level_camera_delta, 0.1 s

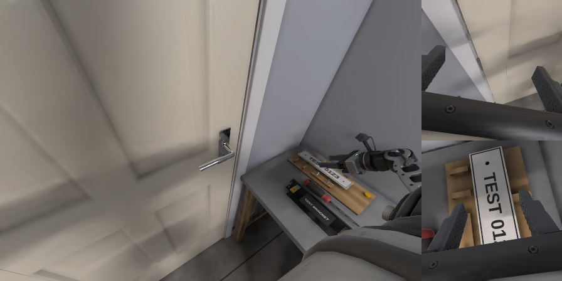R 496 501 438, -36 71 61, 86 -1 51, 66. L -480 39 -115, -23 54 81, 96 28 8, 110. Base. Head -26 41. Camera 1366, 0 66 75, 100 0 0

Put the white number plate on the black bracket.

R500510499500500500500 L500500500 E501500
